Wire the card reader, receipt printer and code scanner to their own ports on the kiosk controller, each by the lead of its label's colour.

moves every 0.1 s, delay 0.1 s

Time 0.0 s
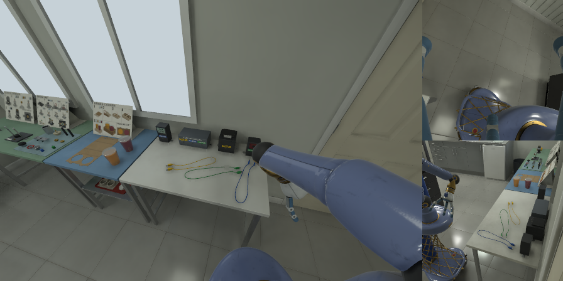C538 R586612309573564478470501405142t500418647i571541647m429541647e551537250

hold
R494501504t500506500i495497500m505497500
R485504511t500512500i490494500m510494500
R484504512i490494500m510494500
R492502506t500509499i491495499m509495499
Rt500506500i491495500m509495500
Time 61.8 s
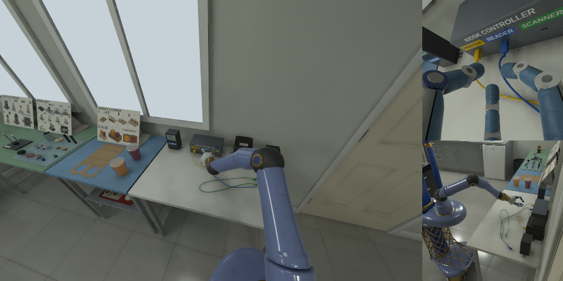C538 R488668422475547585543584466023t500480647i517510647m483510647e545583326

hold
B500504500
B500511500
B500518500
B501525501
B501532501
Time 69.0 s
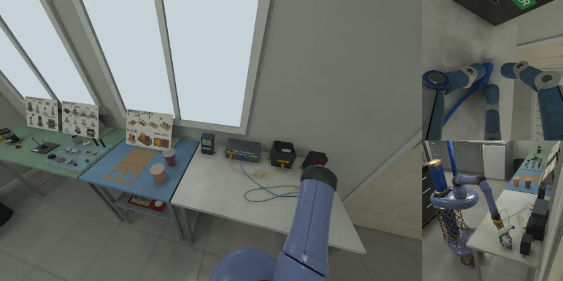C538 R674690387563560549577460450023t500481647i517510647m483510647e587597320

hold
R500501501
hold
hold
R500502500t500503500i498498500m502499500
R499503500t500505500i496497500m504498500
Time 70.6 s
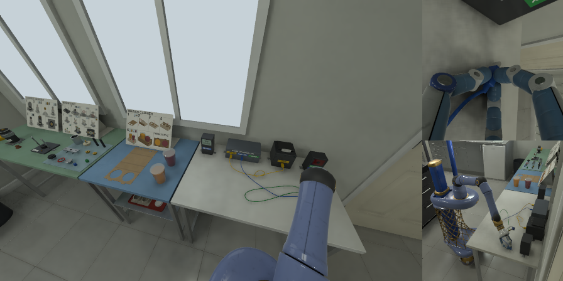C538 R674692388563559550577460450006t500491645i509506644m491510645e588600320

Rt500516491i504500499m515483487
Ri500498499m513481487
Rt500514492i496496500m512480488
hold
hold
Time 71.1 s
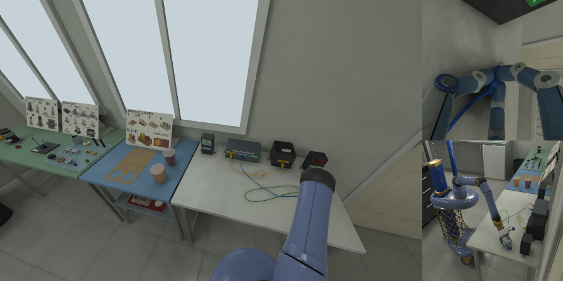C538 R674692388563560549577460450008t500493645i513507644m493512644e588600320

Ri495499499
Ri493498498
Ri491498497
Ri490497496
Ri489496495m514482488
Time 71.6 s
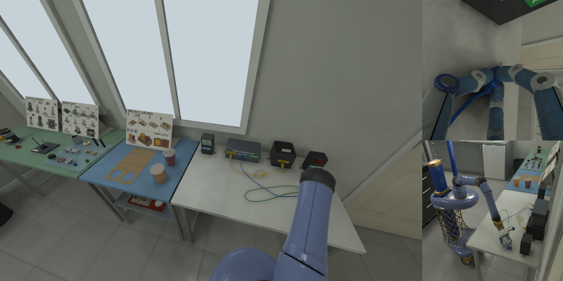C538 R674692388563559550577460450006t500492645i510507645m492511644e588600320

Ri489494494
R499498498
R498492494
R496484489
R492477484
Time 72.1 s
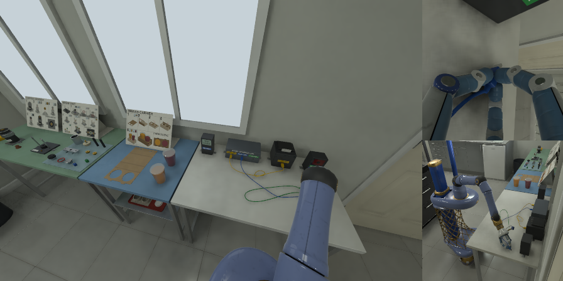C538 R673689385563559550577459450005t500492646i508506644m491510645e587595319

R487472481
R479467479501500501500
R471464480503499502500
R463466483504499504500e481456480
R457469488505500505500
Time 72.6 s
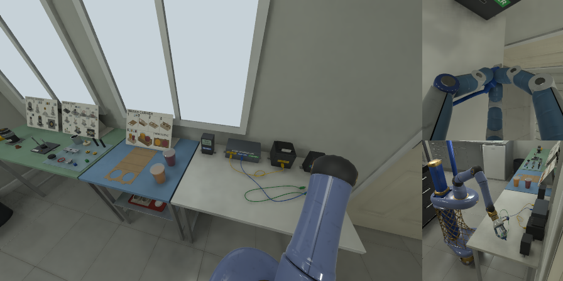C538 R660672375561559553578464449005t500492646i508506644m491510645e581573310

R453474494506500506500
R451478498508499507500
R449483501508499508500
R448487504508500509500
R447489508508499509500
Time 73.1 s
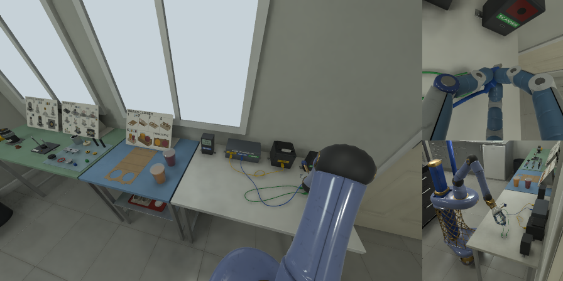C538 R636662373554558560582479447005t500492646i508506644m491510645e572560302

R447492510509499509500
R446494512509499510500
R447496514509498510500
R448498514509498510500
R448499515509498510500
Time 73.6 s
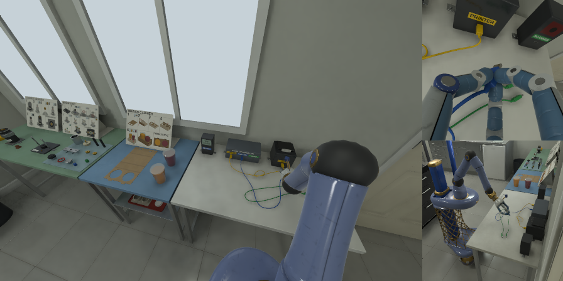C538 R604659380542556572584505447005t500492646i508506644m491510645e563553297

R447500517508498511500e487501505
R448501518508498511500
R448503518508498511500
R450504518509498512500
R450505519508498512500
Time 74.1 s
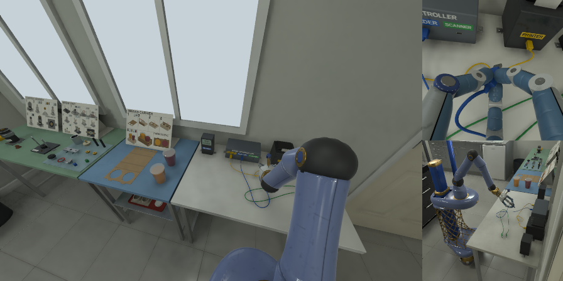C538 R578659388530552580583527451005t500492646i508506644m491510645e558554300

R450505520508498512500
R450506521508497512500
R451507521508496513500
R451508522507496513500
R452509522507496513500
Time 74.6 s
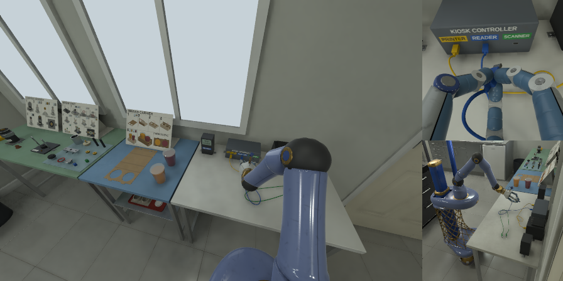C538 R551662399515546588575552460005t500492646i508506644m491510645e556560309

R453509523507496514500
R453510523506496514500
R453511524506496514500e494527521
R453512525506496514500e493530521
R455513526506495514500e495533521
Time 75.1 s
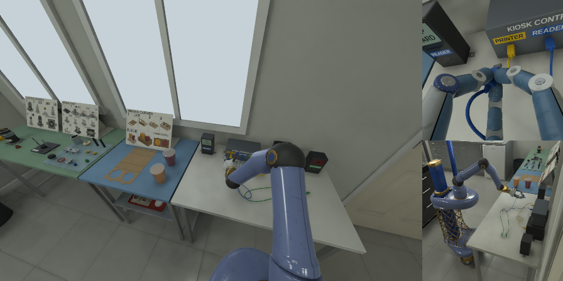C538 R525668412499538593561573471005t500492646i508506644m491510645e553573320

R455514527505494515500
R456515528505494515500
R457516529504495514500
R460517530504495513500
R465517528503495512500
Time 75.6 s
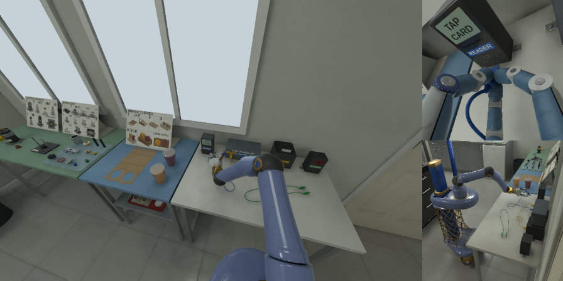C538 R500675427482528594541589481005t500492646i508506644m491510645e549593330

R474517525502495510500
R482516522502496507500
R490514518
R496510513
R500505506
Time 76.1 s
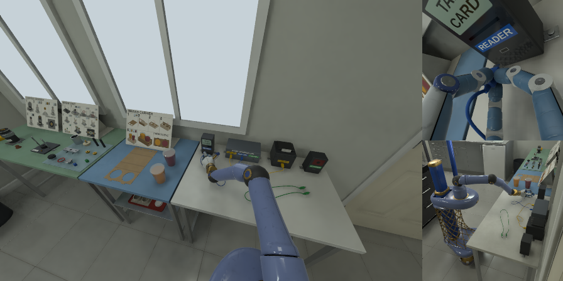C538 R488684439474523594530594486005t500492646i508506644m491510645e545613335

hold
hold
hold
R502500504502500497500
R504500508505500494500
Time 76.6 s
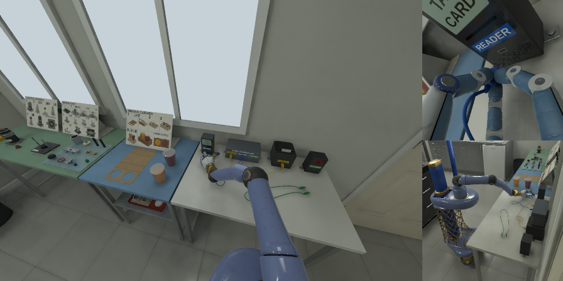C538 R488684440473522594531594486005t500492646i508506644m491510645e544616335

R504501508504500493500
R504501506503500495500
R503500505502500497500
R501500504
R501499502
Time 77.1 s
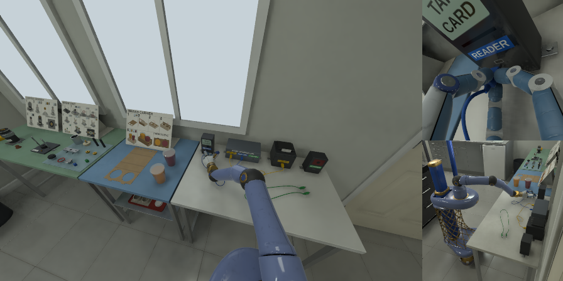C538 R490685444475519595539592492005t500492646i508506644m491510645e542619335

hold
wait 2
R500500501
R500500502500499500500
R500500502
R501500502
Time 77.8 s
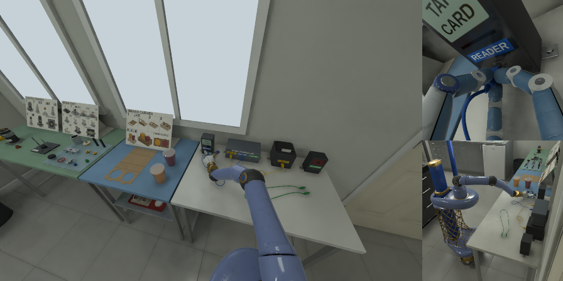C538 R490685444475519595539592492005t500492646i508506644m491510645e542619335

R501500503
R501500504
R501500504
R501500504
hold
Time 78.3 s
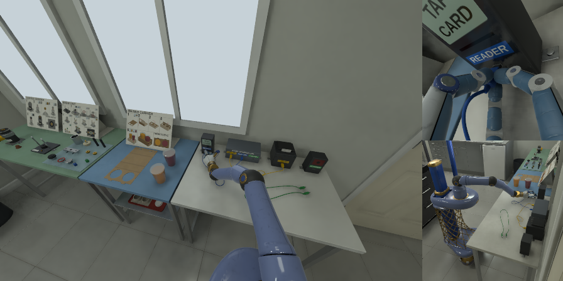C538 R490685446474519595539592492005t500492646i508506644m490510645e542620335

hold
R501501504501500503500
R501502505501500505500
R501502505501500505500i503499500
R500503506501500504500i505499500
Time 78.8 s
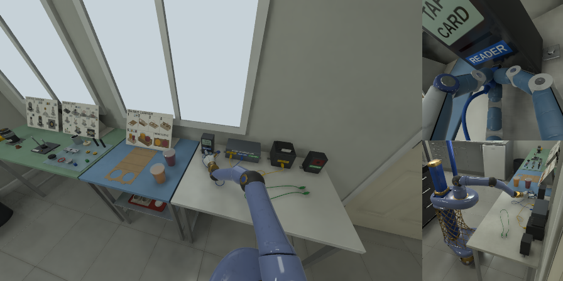C538 R490685446473517595535594493005t500492646i508506643m491510645e543623336

R501503507i506499500
R502501508
R503500508i501500501m514481488
R504501508t500514492i498501500
R504501508
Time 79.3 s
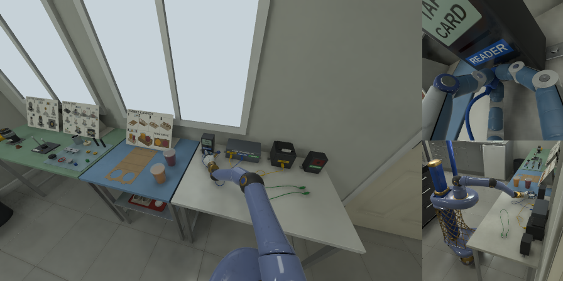C538 R490686448472516595533594494008t500493645i514505644m492511645e542625336

R503500507
R503500507
hold
hold
hold
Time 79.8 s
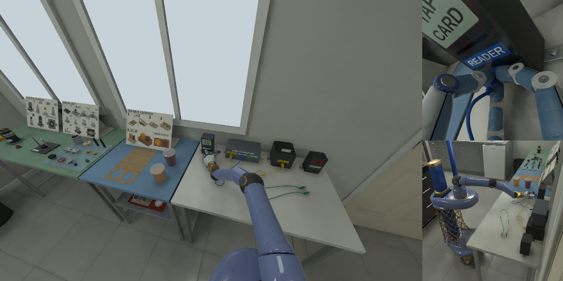C538 R490686448472516595533594494007t500493645i512506644m492511645e542625336

R504501506
R504501503
R503501501
R502500499
R502500498
hold
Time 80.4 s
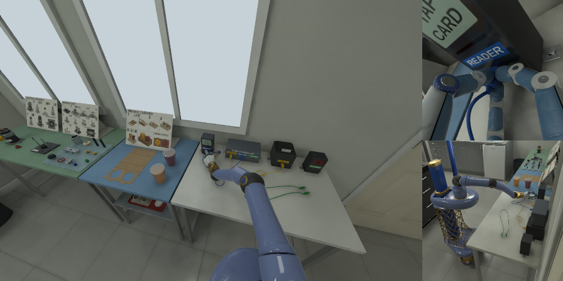C538 R491686447472516595533594494007t500493645i512506644m492511645e543625335

hold
R502500499498501500500t500511494i499500500m513489491
R502500500496501499500t500504498m504495498e496492501
R501500500496500499500t500499500i501500500m499500500
R501500500496500499500t500499500i502501500m498500500
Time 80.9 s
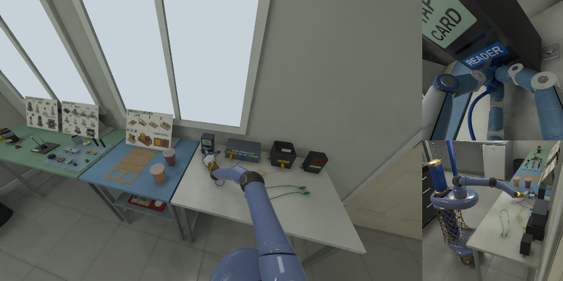C538 R491685447473519594534594491008t500492646i511506644m491512646e542623335

R501500500496500499500t500498499i503501500
R500499499496500499500t500498499i503502500m498501499
R500499498496500499500t500494500i505503501m495501500
R500499497496500498500t500491501i505503502m493500501
R501498495496500498500t500493501m494499501
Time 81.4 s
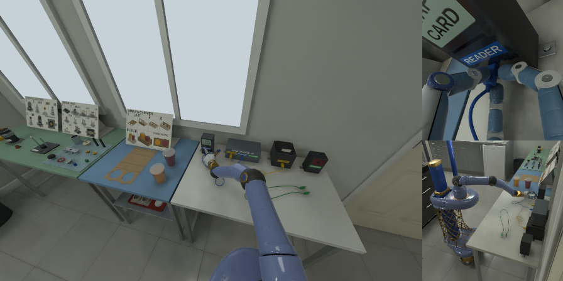C538 R491686446473526593535592485017t500486646i515508644m487513645e542619335

R501497493496500499500i501501502m497498501
R504497489496500499500
R506496485496500499500m500498500
R508493481496500499500
R509491480496500499500m500499500
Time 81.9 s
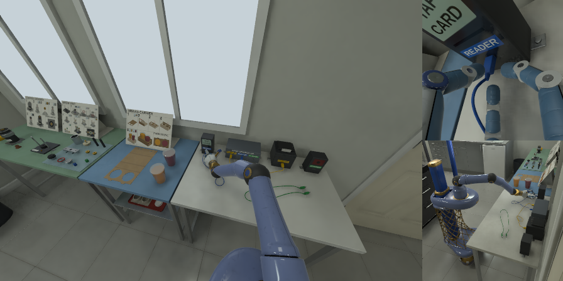C538 R493684440474533591537590478024t500481646i517510646m483511646e544611334

R506493488
R502497496
hold
R500500500
R501499499
R507492496499502500500t500503499i496498498m504497498
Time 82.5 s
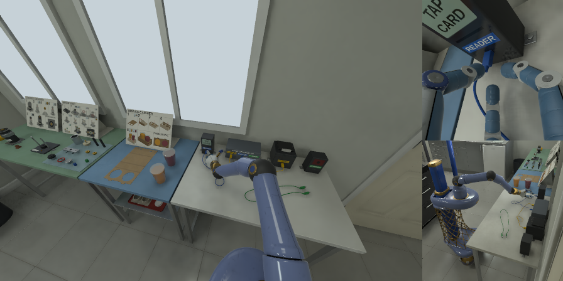C538 R495682436474535590538589476023t500481646i517510646m483510646e547603333

R516485491499503500500t500500501i499500500m501499500
R527483485499506501500t500503499i497498499m503498499
R536485480498510502500t500499500i501501501m499501501e512471490
R541488477497512502500t500499500e510470488
R544491476497514502500
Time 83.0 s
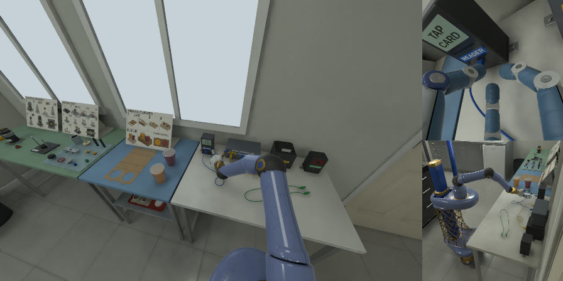C538 R506676430482537591534589471019t500483646i515508646m485509646e552593330

R545494475497515502500
R546495475497515502500
R545496475497515503500
R546497475497515503500
R545498476497515503500
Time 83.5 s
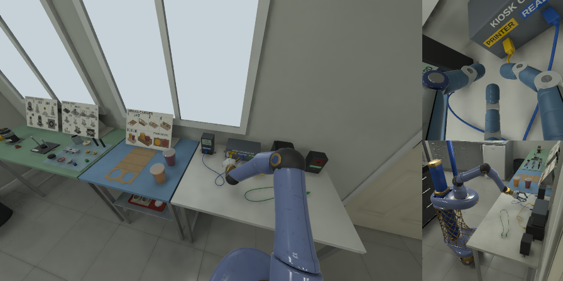C538 R531673417504541591521589459021t500481646i516509646m484509646e560581323

R546498475497515503500e508485489
R545499475498516503500
R546499475498516503500
R545500476498515503500
R546500475498516503500
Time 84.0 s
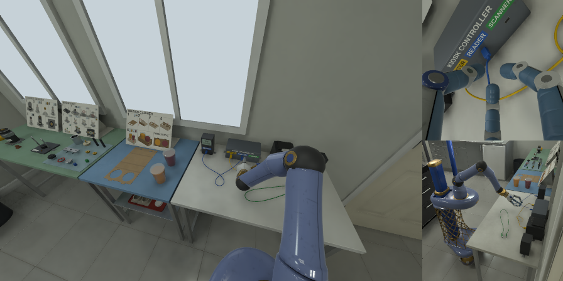C538 R556672404525546585503588452022t500481646i516509646m484509646e566574317

R545501475498516503500
R545502475498516504500
R546502476499516504500
R545503476499515503500
R546503476499515503500
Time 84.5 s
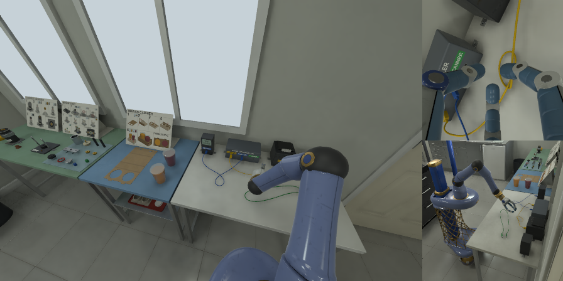C538 R581673390544551574483586451022t500481646i516509646m484509646e574570311

R545503475499515504500
R544504476500515504500
R544505476500515503500
R545507476499515503500
R546508475500515503500
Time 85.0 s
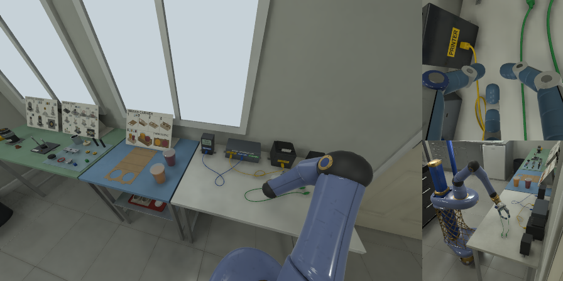C538 R606675377559555559465584458022t500481646i516509646m484509646e581568306

R544510476500514503500
R542512478500513503500
R533514483500509502500
R523516487500506501500
R512511493
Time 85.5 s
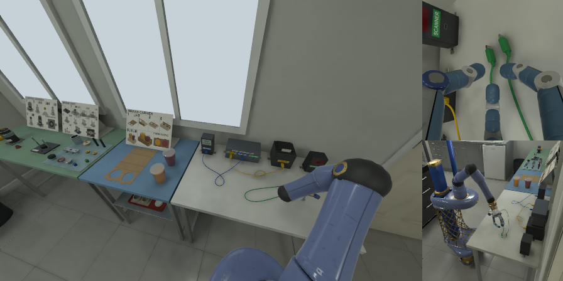C538 R629681365568558544451581468022t500481646i516509646m484509646e590572302

R504504497
hold
hold
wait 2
R499499501
hold
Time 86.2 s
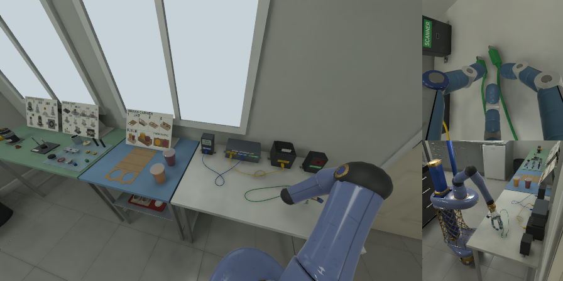C538 R632684363569559542450581469022t500481646i516509646m484509646e592574303

hold
hold
R509501505
R518504511500500501500
R519508511
R515510508
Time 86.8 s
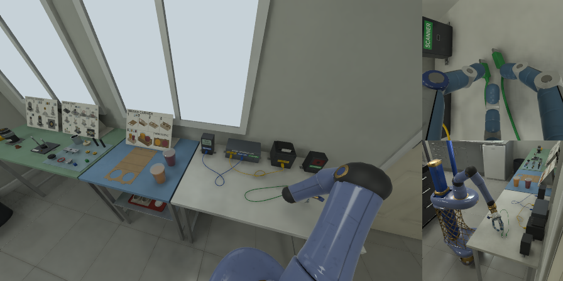C538 R635685366569559542450581469022t500481646i516509646m484509646e593575303

R510510506
R507510504
R504509502
R502507501
R501504500
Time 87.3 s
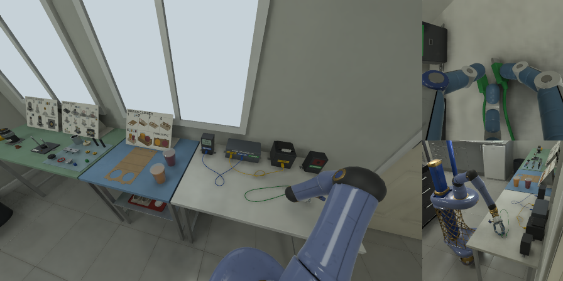C538 R641690369569559542450581469022t500481646i516509646m484509646e596581305

hold
R500500500
hold
R500500500t500502500i498499500m502499500
R500502500t500505500i496498500m504498500
R500503499
Rt500502500i498499500m501499500
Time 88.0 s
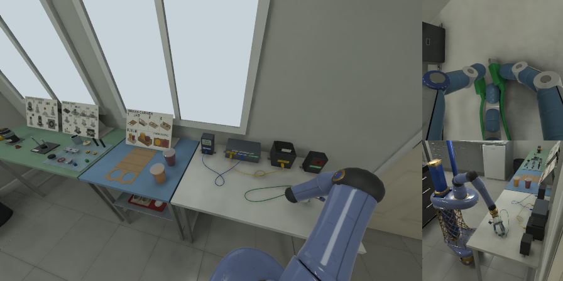C538 R641692369569559542450581469018t500483646i515509646m485509646e597583305

Rt500506497i492496496m508496496
Rt500513493i483491490m517491490
Rt500517491i479488486m522488486
Rt500512494i481490488m519490488
Ri482491489m517491489
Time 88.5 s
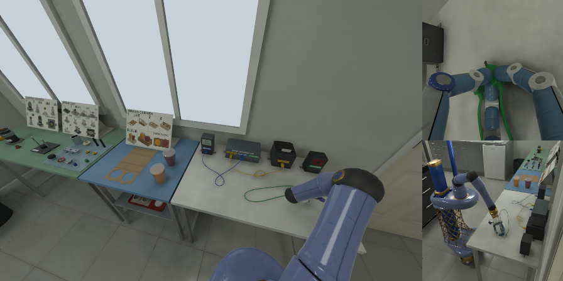C538 R641692369569559542450581469005t500491644i511504645m490504644e597583305

Rt500503500i490496497m509496498
Rt500498505i480491487m519491487
Rt500499505
Rt500500505i480492486
Rt500502502i481494487m519494487
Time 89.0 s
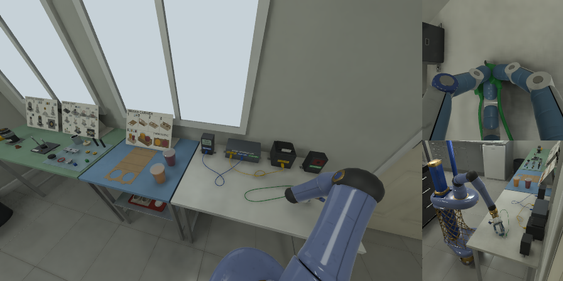C538 R641692369569559543450581469006t500488649i511502645m490502645e597583305

Rt500507497i481496488m518495488
Rt500511492
hold
hold
hold
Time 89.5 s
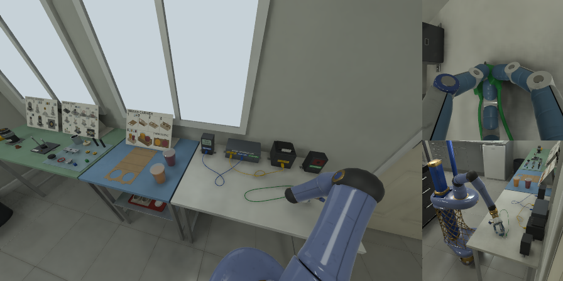C538 R641692369569559542450581469007t500487649i511502644m491502644e597583305

hold
R501492501
R502484501500499500500
R504478502498497498500
R507475504495494496500
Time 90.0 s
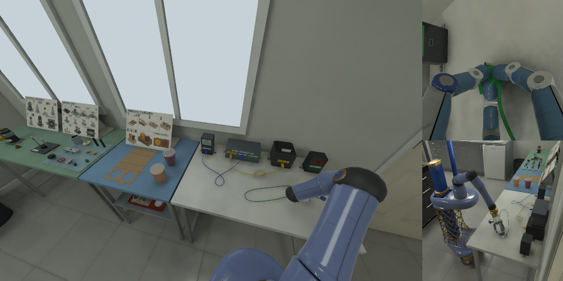C538 R641689369568559543450581468006t500487648i511502644m491502644e596580304

R508478506492491494500
R509482507491489493500
R509487507490488492500
R509491506490487491500
R509493506490487490500
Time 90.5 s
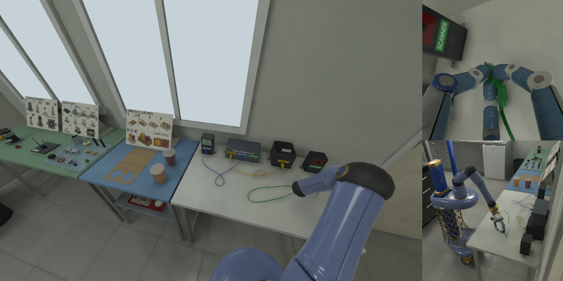C538 R646679373567558546466580450006t500487648i511502644m491502644e592574302

R509495506490488490500
R508496507491488490500
R508497506491487489500
R508497506491488489500
R508498507491488489500e497504506
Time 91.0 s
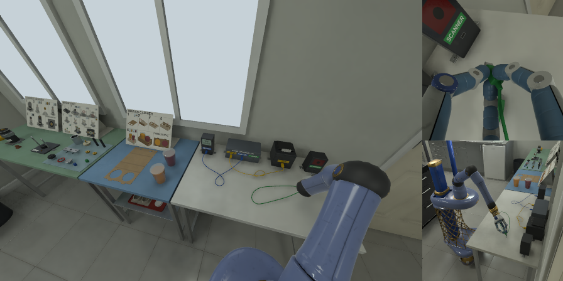C538 R650676376566553552496573431006t500487648i511502644m491502644e591574303

R507499507492488489500
R508499506492488488500
R508500506492489487500
R508501507492489487500
R507501508492489487500
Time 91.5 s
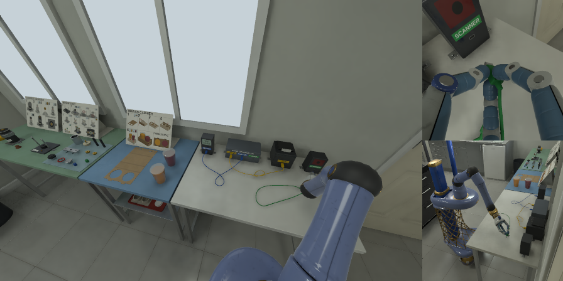C538 R654675380565548559526559423006t500487648i511502644m491502643e591577306

R508501507493489487500
R508502507493490487500
R508502507493490487500
R508503507493490486500
R508503508493490485500
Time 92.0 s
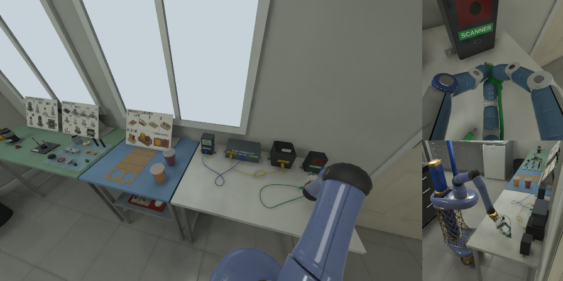C538 R659676384564540565553538424006t500487648i511502644m491502643e592582309

R508504509494491485500
R508505509494491485500
R509506509494491485500
R509507510495492484500
R509510513495493484500
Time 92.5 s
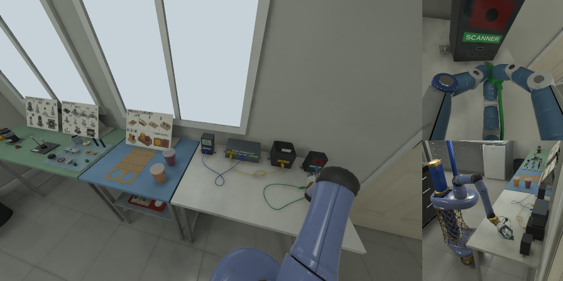C538 R663678389562531572573511433006t500487648i511502644m491502643e593591313

R509512515496493485500
R508512514497495490500
R506510512499498495500
R503506507
Re497504503
